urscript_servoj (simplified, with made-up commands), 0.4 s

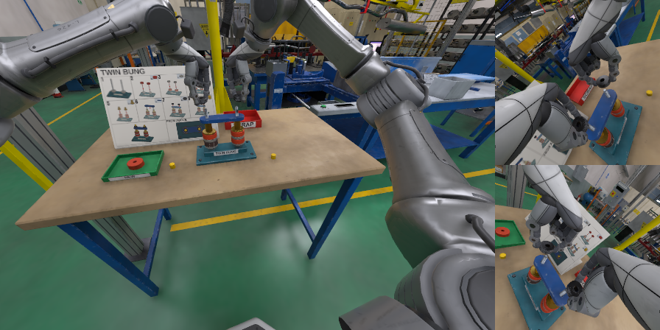R joints 88 58 -43 83 -99 89 -157, 665 -167 215, 0 0 -100, 94 35 0, 16, tips 15 28 134, 16 71 135, 7 48 68, -11 46 60. L joints 100 37 -57 91 82 -80 40, 676 -52 215, 0 0 -100, -79 61 0, 16, tips 15 -27 134, 17 -71 136, 7 -48 68, -12 -47 60. Torso joints 511. Base. Camera 138 -27 371, 74 -24 -63, -30 -95 0
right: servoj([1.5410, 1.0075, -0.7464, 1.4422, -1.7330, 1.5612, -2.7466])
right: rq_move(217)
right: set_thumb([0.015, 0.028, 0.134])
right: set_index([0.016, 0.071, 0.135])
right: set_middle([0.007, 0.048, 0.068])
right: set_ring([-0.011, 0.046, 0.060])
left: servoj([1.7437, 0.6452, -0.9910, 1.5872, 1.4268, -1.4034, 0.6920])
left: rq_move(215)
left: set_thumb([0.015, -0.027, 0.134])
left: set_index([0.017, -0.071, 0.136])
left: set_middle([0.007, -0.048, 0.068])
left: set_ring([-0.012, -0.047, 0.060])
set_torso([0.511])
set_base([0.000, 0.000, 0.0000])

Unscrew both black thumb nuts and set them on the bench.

right: servoj([1.4487, 1.1150, -0.7819, 1.5906, -1.8353, 1.5513, -2.4966])
right: rq_move(254)
right: set_thumb([0.016, 0.047, 0.129])
right: set_index([0.020, 0.051, 0.128])
right: set_ring([-0.011, 0.046, 0.061])
left: servoj([1.6462, 0.7443, -1.0491, 1.7736, 1.2774, -1.4399, 0.9856])
left: rq_move(252)
left: set_thumb([0.017, -0.048, 0.129])
left: set_index([0.020, -0.049, 0.129])
left: set_ring([-0.011, -0.046, 0.060])
set_base([0.000, 0.000, -0.0002])
